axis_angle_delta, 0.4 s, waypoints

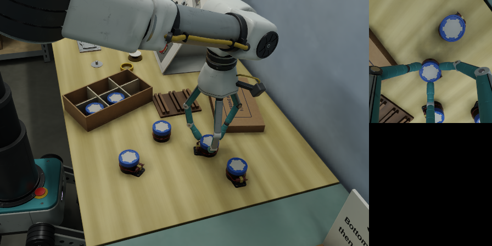R 564 -304 37, 0 0 -100, -91 -41 0, 38, tips 0 -26 199, 21 13 199, -23 13 199. Base. Camera 370 -902 624, 16 74 -66, 98 -16 6

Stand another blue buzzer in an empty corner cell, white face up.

position: 0.0 0.1 2.1; gripper: 2.3; thumb: 0.0 1.2 -0.3; index: -1.6 -0.9 -0.5; middle: 1.6 -0.9 -0.5
base: 0.0 0.0 0.0
